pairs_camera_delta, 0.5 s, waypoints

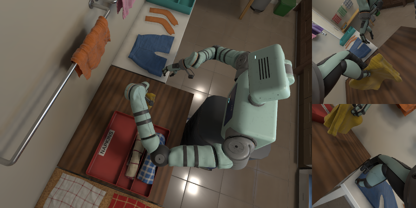R 74 -182 1087, -26 35 90, -96 -15 -22, 25, tips 13 20 104, 18 58 106, 3 58 106. L -60 -60 945, -8 38 92, -31 87 -38, 0, tips 12 -31 105, 17 -43 105, 4 -43 106. Base. Camera 1024, 8 -37 -92

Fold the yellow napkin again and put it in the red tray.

R: position x=+1 y=-2 z=+1 rotation rx=-0.1 ry=-0.1 rz=+0.0 grip=+1 thumb thumb_x=+0 thumb_y=+0 thumb_z=+0 middle middle_x=+0 middle_y=+0 middle_z=+0 | L: position x=+1 y=-2 z=+1 rotation rx=-0.1 ry=-0.1 rz=+0.0 grip=+1 thumb thumb_x=+6 thumb_y=-38 thumb_z=-23 index index_x=-2 index_y=+24 index_z=-15 middle middle_x=+1 middle_y=+15 middle_z=-8 | base forward=+4 left=+25 turn_left=+0.0
